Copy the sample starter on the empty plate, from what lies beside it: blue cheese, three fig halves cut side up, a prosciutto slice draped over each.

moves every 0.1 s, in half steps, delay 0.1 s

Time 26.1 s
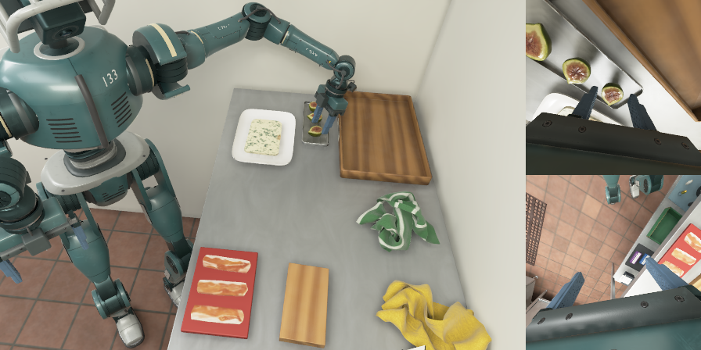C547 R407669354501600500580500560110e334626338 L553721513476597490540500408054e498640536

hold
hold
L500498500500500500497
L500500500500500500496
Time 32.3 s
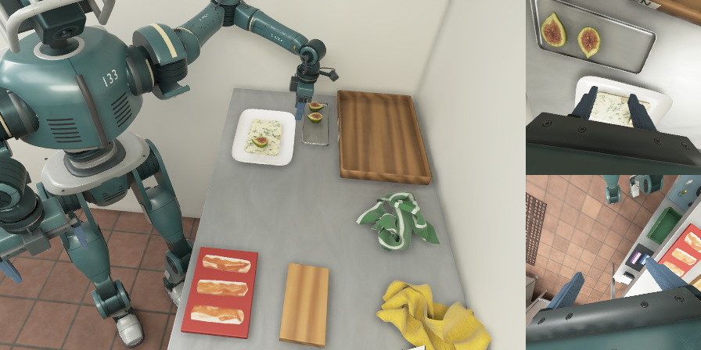C547 R407669354501600500580500560110e334626338 L539707520491600500494500400055e476638551

L582504558500496485500e528506489
L565504546501496488500e521504489
L545502532500498492500e517502492
L525500517e510504492
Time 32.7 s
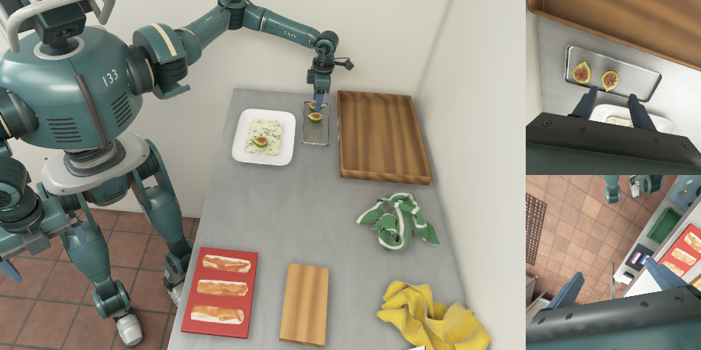C547 R407669354501600500580500560110e334626338 L553707530499600500496500400055e481639549

hold
hold
L500500500501498498500
hold
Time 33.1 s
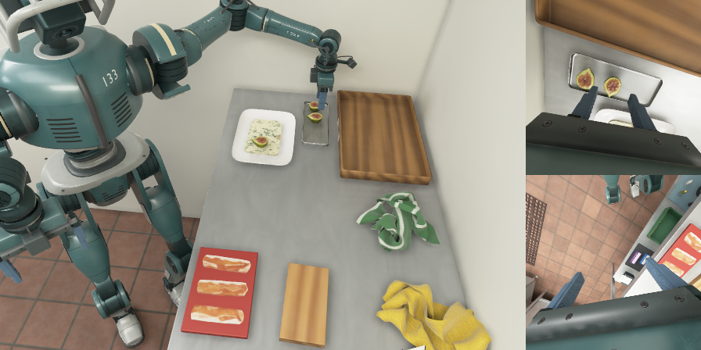C547 R407669354501600500580500560110e334626338 L554707531500600500496500400055e482639548

L500500500500500500500
hold
L498504499
L496522499500504500500
L496542501500506500500
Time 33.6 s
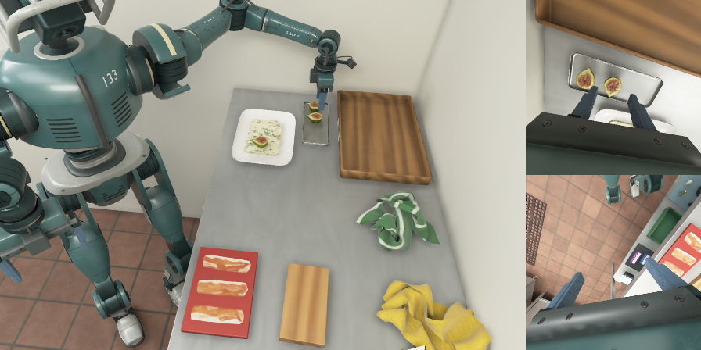C547 R407669354501600500580500560110e334626338 L553709531500600500495500400055e482639548

L496552501500506500500
L498552501500506500500
L498546499
L501536498e505510495
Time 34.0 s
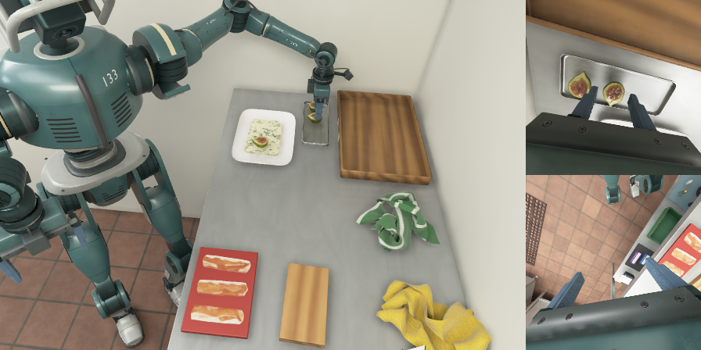C547 R407669354501600500580500560110e334626338 L553719531500600500491500400055e483640548

L501520498
hold
hold
L500500500500500500497
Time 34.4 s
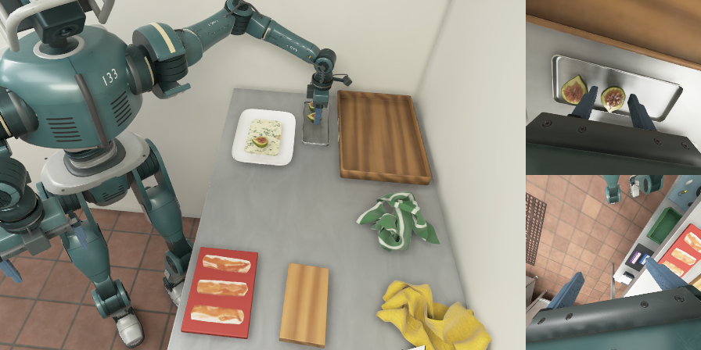C547 R407669354501600500580500560110e334625338 L553723531500600500491500400055e484641547

L499500502500500500496
hold
L500500500500500500497
hold
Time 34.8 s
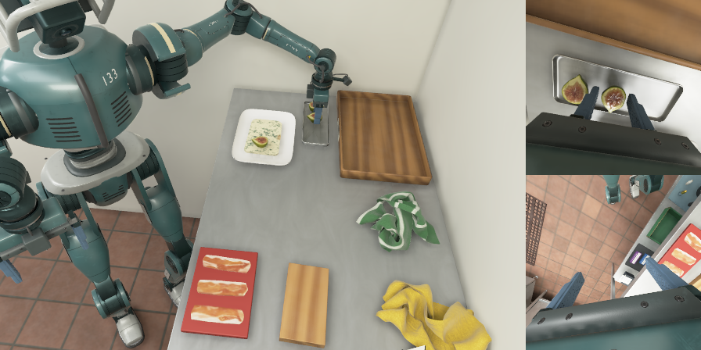C547 R407669354501600500580500560110e334625338 L553723531500600500491500400048e484641547

L500500500500500500497
hold
L500500500500500500497
hold
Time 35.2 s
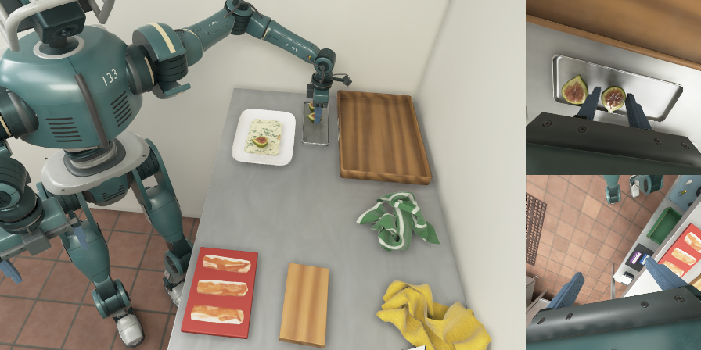C547 R407669354501600500580500560110e334625338 L553723531500600500491500400042e484641547

L500500500500500500497
hold
L500500500500500500497
hold
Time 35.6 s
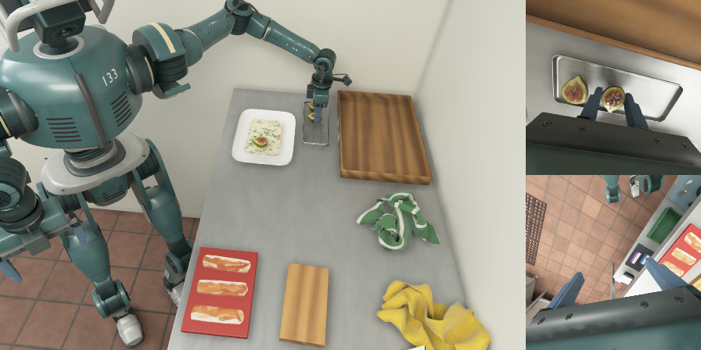C547 R407669354501600500580500560110e334625338 L553723531500600500491500400037e484641547

hold
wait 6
L500472500
L500444500
L498424501e485488511
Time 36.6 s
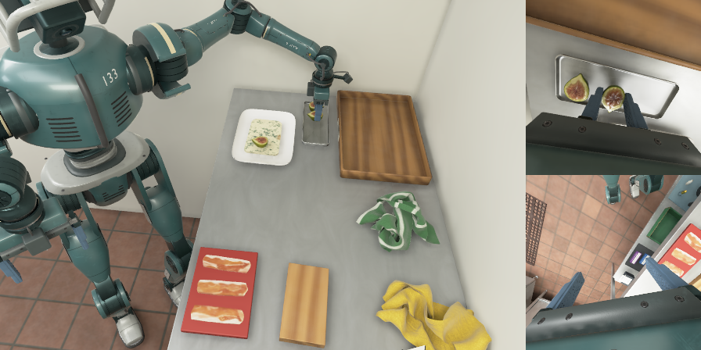C547 R407669354501600500580500560110e334625338 L553717531500600500491500400037e483640548

L499416502e483492510
L499426502e490496508
L500448500e495496505
L500474500e496494499
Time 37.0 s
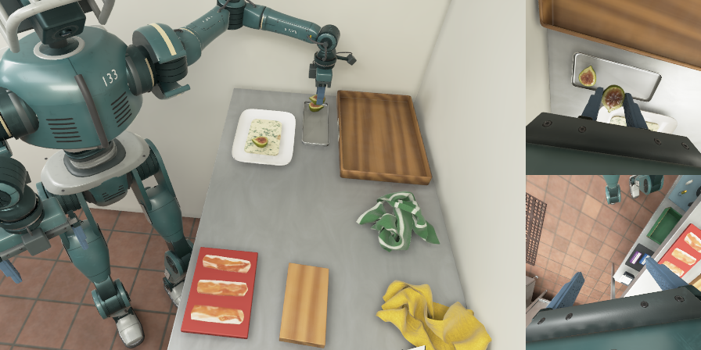C547 R407669354501600500580500560110e334626338 L553702531500600500491500400037e480639549

hold
hold
hold
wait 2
B500496505
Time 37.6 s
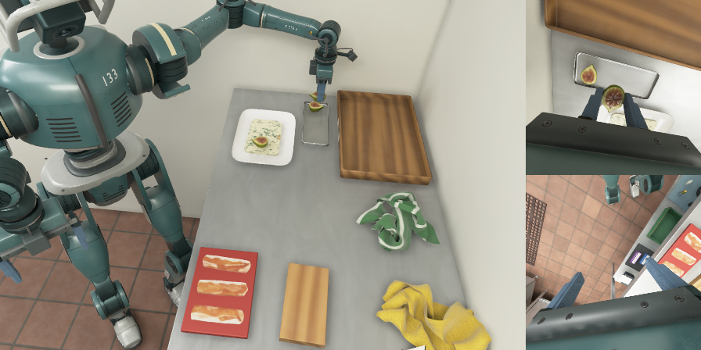C547 R407669354501600500580500560110e334625338 L553701531500600500491500400037e480638549

B500489514
B501481523
B502475530
B502471535
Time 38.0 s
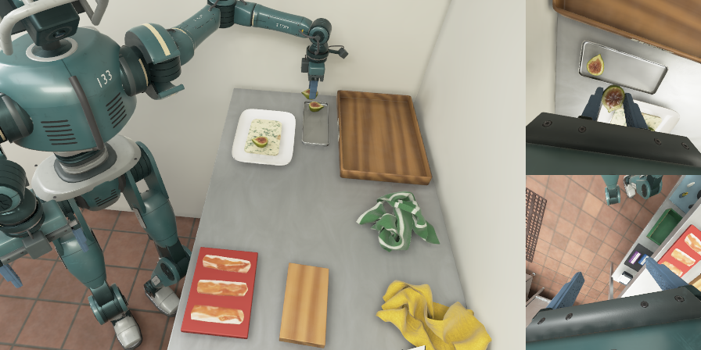C547 R408669350501600500576500565110e336625330 L542701536500600500498500400037e468638550

B503468538
B503468538
B502470536
B502474532
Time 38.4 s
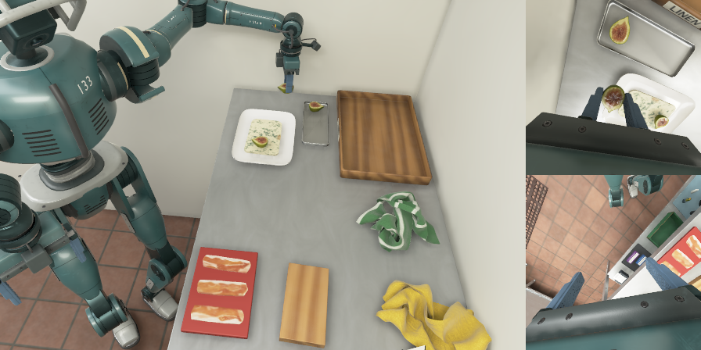C547 R410669344501600500569500572110e340625318 L524701543500600500508500400037e452638549

B501480526
B501487518
B500494508
hold
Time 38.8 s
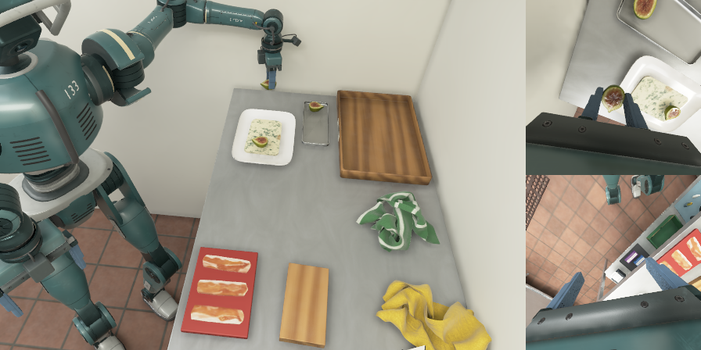C547 R411669340501600500564500577110e344625308 L512701547500600500515500401037e437638548

hold
hold
hold
hold
L497504479500506500500
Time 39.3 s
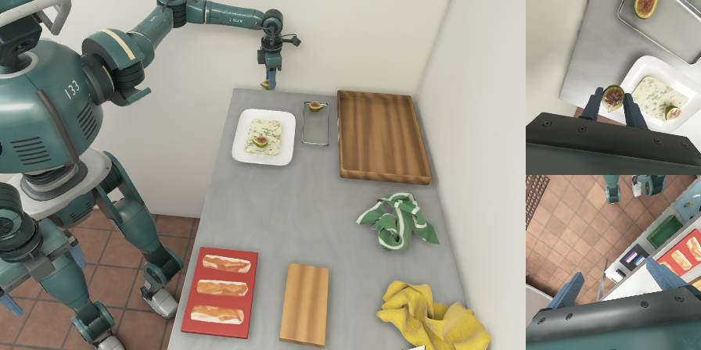C547 R411669341501600500564500577110e344625308 L512701547500600500515500401037e437638548

L495510455500514500500
L494516434500520500500
L493518422500524500500
L494520420500526500500e513502497
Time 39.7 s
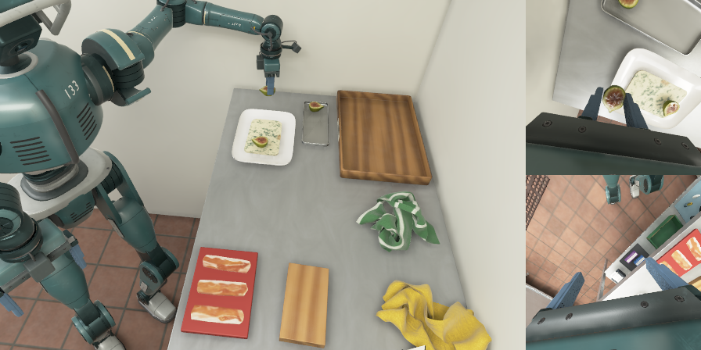C547 R411669341501600500564500577110e344625308 L511703538500600500505500400037e437638548

L494518426500524500500e513506497
L495514441500518500500e511506499
L496510460500512500500
L499504479
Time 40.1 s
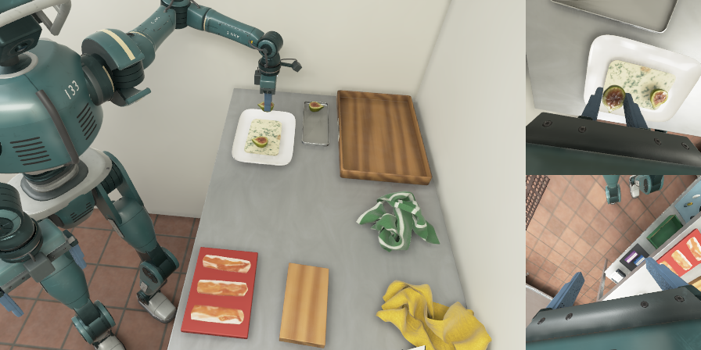C547 R411669341501600500564500577110e344625308 L510707523500600500488500401037e440638547

hold
hold
hold
hold
L497522503
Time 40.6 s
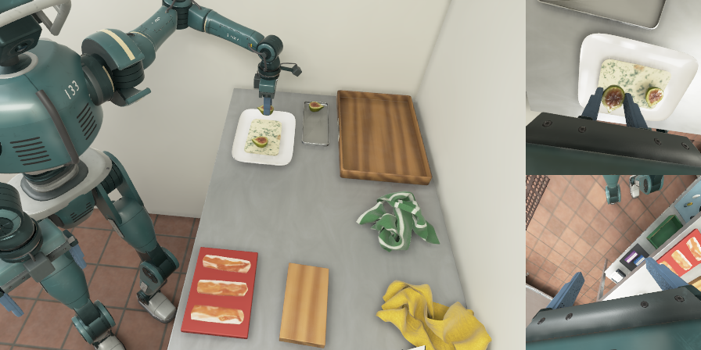C547 R411669341501600500564500577110e344625308 L510707520500600500486500401037e441638547

L495544505
L497548503
L499540502
L498536499
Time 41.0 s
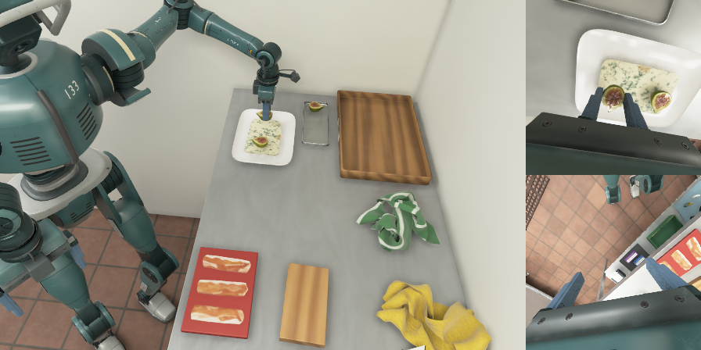C547 R411669341501600500564500577110e344625308 L509714521500600500486500401037e442638546

L498532499500498500512
L500518500
hold
L500500500
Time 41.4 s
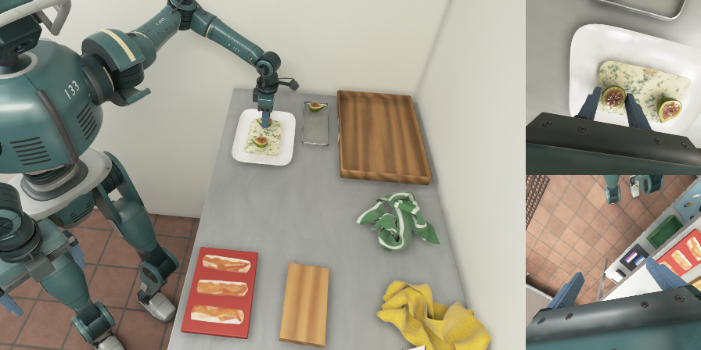C547 R411669341501600500564500577110e344625308 L509721521500600500487500401049e443638546

hold
hold
L500472500e489506503
L505446503499500498505
L527436517500498494500
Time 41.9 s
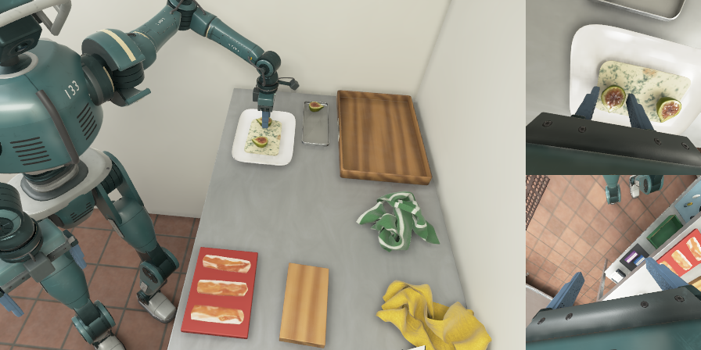C547 R411669341501600500564500577110e344625308 L509717521500600500487500401049e441639547

L554442532498494491500
L576466542499490487500
Re502500501 L588490552500488485500e538510487
L593502555498486483500e548510481
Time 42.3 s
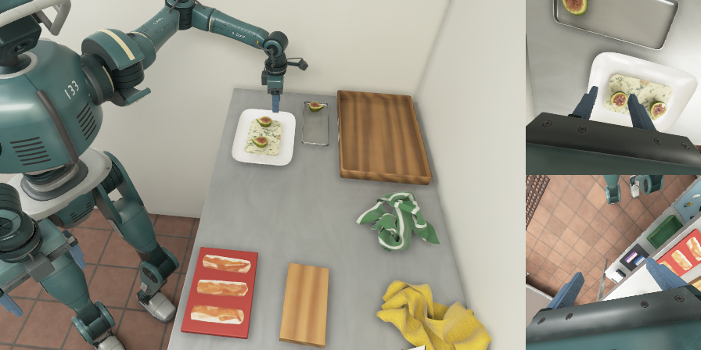C547 R411669341501600500564500577110e344625308 L522707528508600499492500400054e446639545

L596504554499486481500e547510477
L592504553501488482500
L586504549502488484500
L568504540502490486500
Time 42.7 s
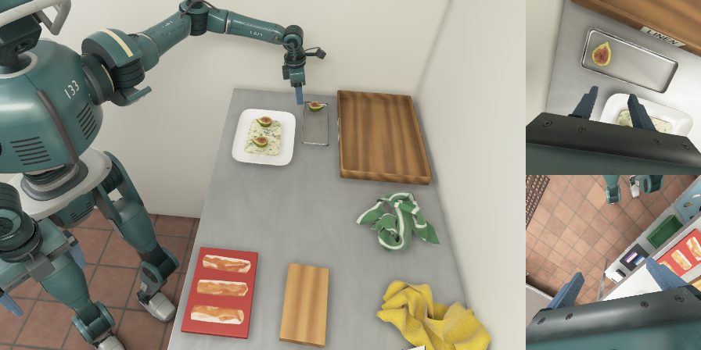C547 R411669341501600500564500577110e344625308 L541708540520598500502499400054e458640539

L550502530501494490500
L527502517502496494500
hold
L500500500
